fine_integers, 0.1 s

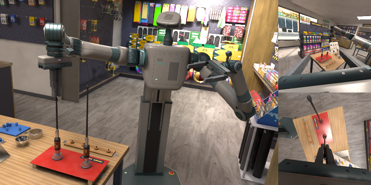R 640 -596 349, 0 0 -100, 70 -71 0, 9. L 479 75 443, 37 -92 -12, -87 -39 30, 128. Base. Camera 1640 -367 695, -95 12 -30, 10 99 8
63995,-59594,34898,-29017,-11920,-17,864,47945,7516,44282,16701,-7921,11995,12800,0,0,0

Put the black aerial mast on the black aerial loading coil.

63976,-59623,34767,-31253,-2656,-23,0,47956,7501,44289,16688,-7915,12003,12800,2,3,4
